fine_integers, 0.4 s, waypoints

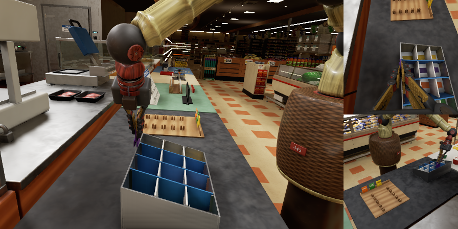R 747 -135 180, -20 -45 -87, -91 40 0, 3. Camera 901 475 425, -38 -88 -30, -92 38 6
74667,-13498,17964,14649,-22495,3854,286

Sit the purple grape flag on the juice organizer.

74666,-13509,16136,14600,-22507,3839,0
